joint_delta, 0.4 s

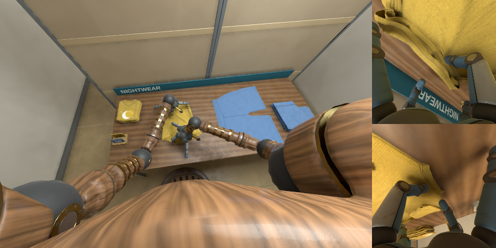R joints 71 35 -124 108 43 -67 -51, 435 -5 30, 0 42 -91, -26 88 40, 45, tips 0 -32 178, 146 0 157, 0 33 179, -144 0 159. L joints -8 19 -19 75 -7 -68 29, 763 15 42, 47 0 -88, -88 0 -47, 80, tips 0 51 179, 146 0 158, 0 -49 179, -146 0 157. Torso joints 546. Base. Camera 98 -12 970, 44 -7 -89, -16 -99 0

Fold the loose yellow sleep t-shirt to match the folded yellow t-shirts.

R500500500499502501499504t500496502i500500500m500500500r498500498 L498519502471505513500499t500498500i500500500m500500500r500500500 B500500500
